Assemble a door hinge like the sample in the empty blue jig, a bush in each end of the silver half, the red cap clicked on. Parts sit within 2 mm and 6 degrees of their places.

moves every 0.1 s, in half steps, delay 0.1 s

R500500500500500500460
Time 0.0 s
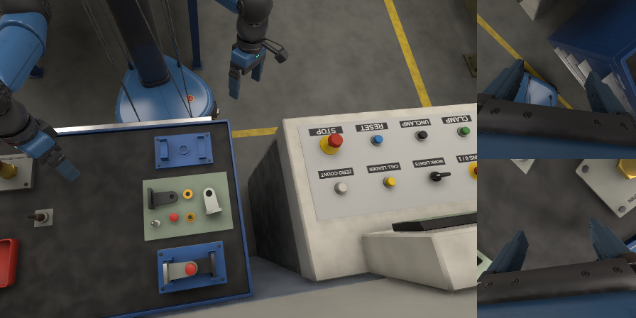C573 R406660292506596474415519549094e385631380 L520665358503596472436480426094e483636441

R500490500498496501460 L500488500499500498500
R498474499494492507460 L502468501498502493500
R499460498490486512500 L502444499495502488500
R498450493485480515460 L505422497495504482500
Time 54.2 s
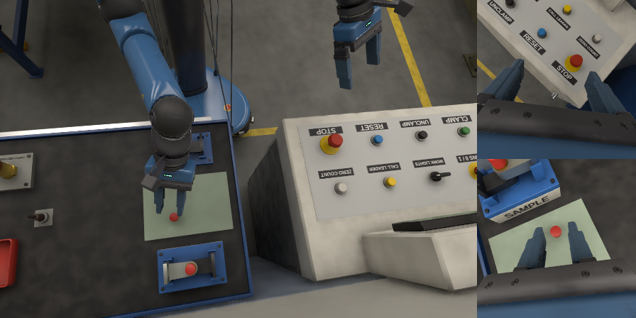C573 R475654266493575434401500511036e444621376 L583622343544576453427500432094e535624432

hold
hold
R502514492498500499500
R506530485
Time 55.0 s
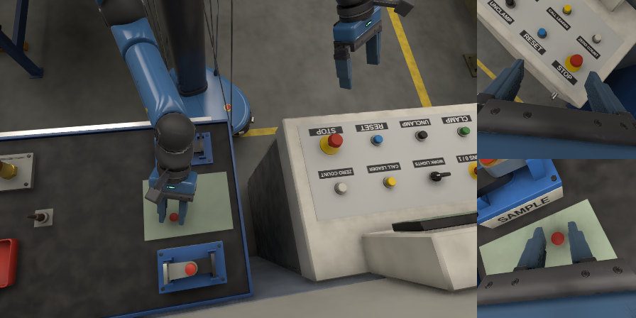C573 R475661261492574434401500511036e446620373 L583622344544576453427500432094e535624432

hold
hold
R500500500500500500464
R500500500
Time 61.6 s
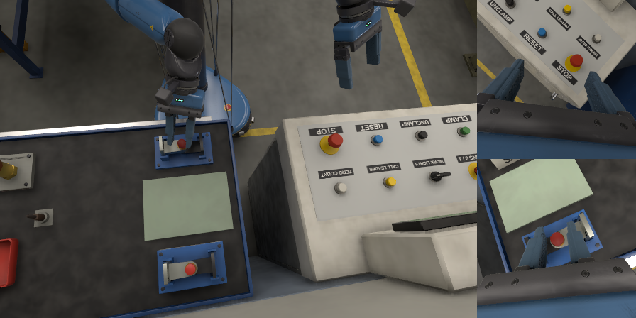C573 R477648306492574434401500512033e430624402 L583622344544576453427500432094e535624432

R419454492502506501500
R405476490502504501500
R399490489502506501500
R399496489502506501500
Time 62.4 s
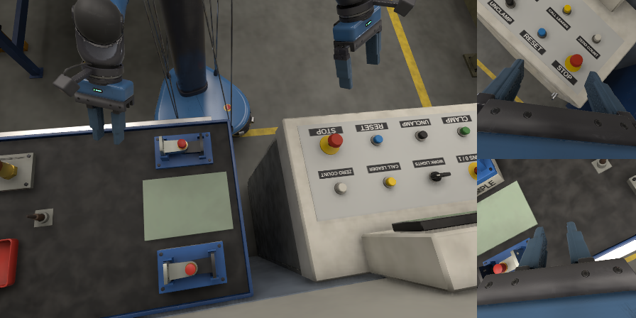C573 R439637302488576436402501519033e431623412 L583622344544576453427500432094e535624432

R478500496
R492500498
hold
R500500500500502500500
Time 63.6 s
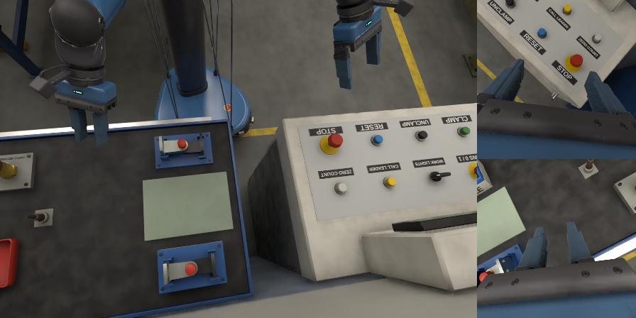C573 R433637301487577437402500520033e432623412 L583622344544576453427500432094e535624432

hold
hold
hold
hold
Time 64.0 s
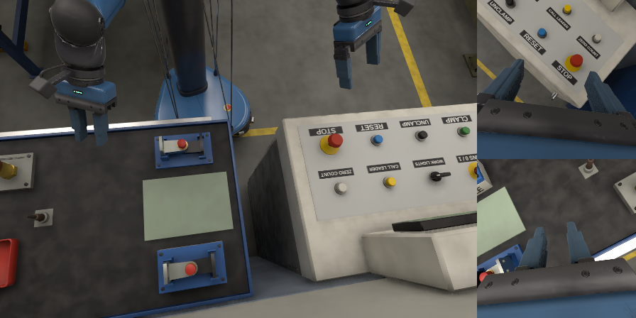C573 R433637301487577437402500520033e432623412 L583622344544576453427500432094e535624432

done
